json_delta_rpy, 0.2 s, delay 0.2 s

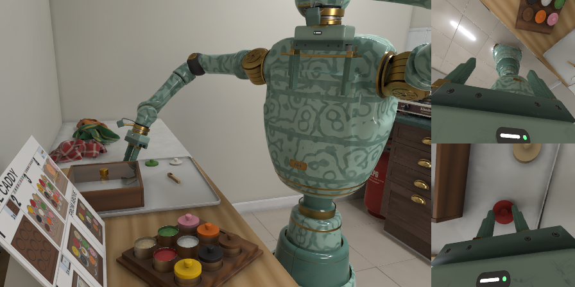R 367 -629 853, 42 -4 -91, -10 -100 0, 36. L 358 151 1222, -1 -1 -100, 0 -100 1, 110. Base. Camera 1019 510 1296, -68 -68 -27, -71 70 2

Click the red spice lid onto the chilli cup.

{"right": {"position": {"x": -0.1, "y": 0.0, "z": -0.7}}}
